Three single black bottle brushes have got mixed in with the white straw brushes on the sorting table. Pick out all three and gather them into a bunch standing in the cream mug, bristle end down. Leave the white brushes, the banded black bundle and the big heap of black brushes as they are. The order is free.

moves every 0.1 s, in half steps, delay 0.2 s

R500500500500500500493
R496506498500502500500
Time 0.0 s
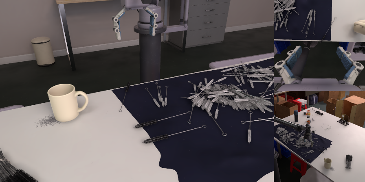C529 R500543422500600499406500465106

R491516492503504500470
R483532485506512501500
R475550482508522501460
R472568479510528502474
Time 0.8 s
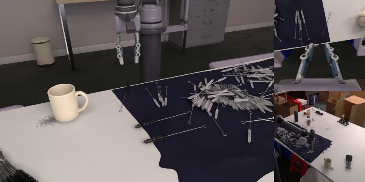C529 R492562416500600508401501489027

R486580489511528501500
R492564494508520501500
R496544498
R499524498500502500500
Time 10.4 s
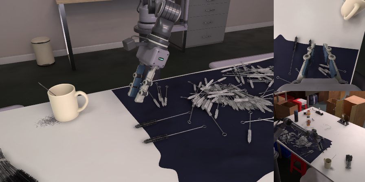C529 R502574380464592481448498585025

R562542494509512477500
R542538494506508485500
R520532496
R507518499
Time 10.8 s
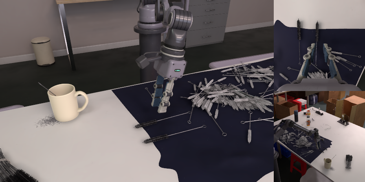C529 R518582379482598492458500591025

R503506500
hold
hold
R499500498500500500496
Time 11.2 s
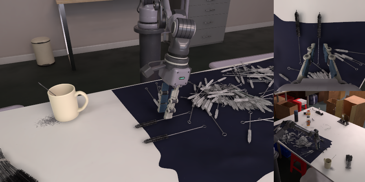C529 R521587378484599493459500591025

R499504498
R499508498500502500495
R500510497
R502512499
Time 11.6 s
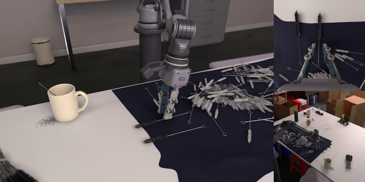C529 R521587378484599493459500591018

R502512499
R500510500
R500510500
R500512500
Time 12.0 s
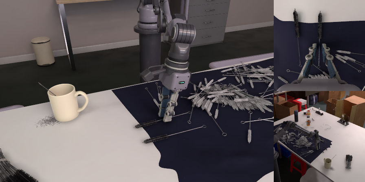C529 R521590378484599493460500592016

R500512500
R500500500
hold
hold
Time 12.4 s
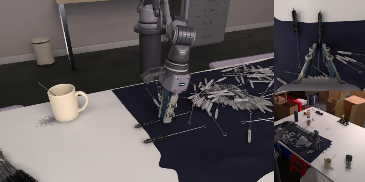C529 R521591378484599494460500592016

hold
hold
hold
R500502500
R500504500498500501492
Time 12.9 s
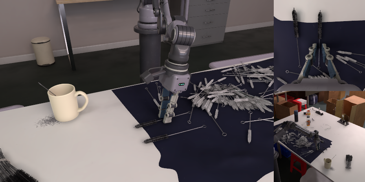C529 R521591378484599493460500592016

R500504500498500501492
R499504498500500500492
R499502498500500500495
hold
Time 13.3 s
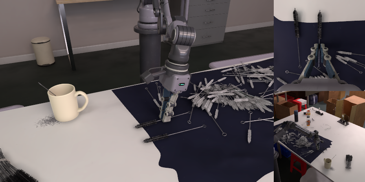C529 R521591378484598493460500592006

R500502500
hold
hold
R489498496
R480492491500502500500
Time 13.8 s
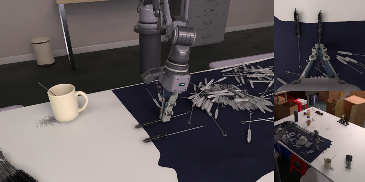C529 R521591378484598493460500592000

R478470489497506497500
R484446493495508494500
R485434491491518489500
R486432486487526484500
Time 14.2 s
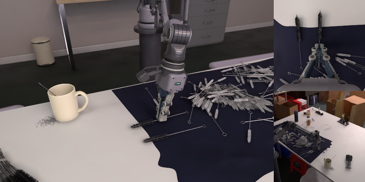C529 R518588376485599493462501592002

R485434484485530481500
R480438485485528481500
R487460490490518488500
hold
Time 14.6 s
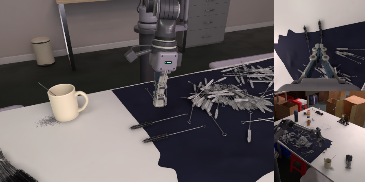C529 R514574374494599486479512597000

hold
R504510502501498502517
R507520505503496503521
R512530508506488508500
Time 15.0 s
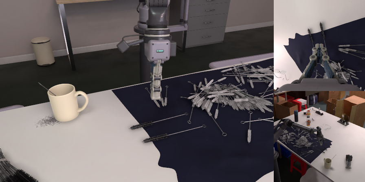C529 R513568372498598482488518598000

R516536510509482511514
R517538512511478514500
R516538510513476516500
R515542509513478516500
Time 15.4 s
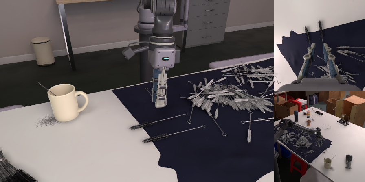C529 R515574374494599486479513597025

R509542508510480512500
R505536503506488508500
R501526502503496503500
R500514500
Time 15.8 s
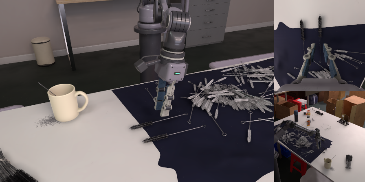C529 R518583376485599492462501593025

hold
hold
hold
R500502500500500500496
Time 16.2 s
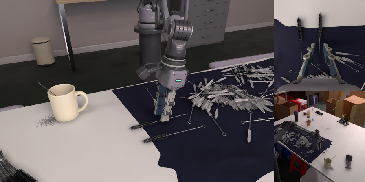C529 R518587376484598493461500592025

R500508500
R500512500500502500495
R500512500
R500510500
